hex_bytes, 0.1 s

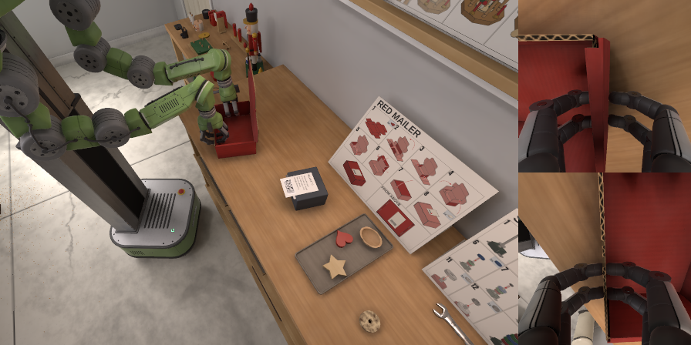R -205 837 738, 4 100 -1, 99 -4 11, 0, tips 18 -6 130, 18 8 130, -18 9 128, -18 -6 130. L -143 850 909, 13 99 -9, -9 10 99, 10, tips 18 12 127, 18 -13 128, -18 -13 128, -18 12 129. Base. Camera 870, -3 82 57, 100 4 0

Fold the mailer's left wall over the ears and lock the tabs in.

800800800800800800FFF8008008008008008008008008008008008007D97FF7F688A75C830EDE800800800800800800800800800800800800800800800
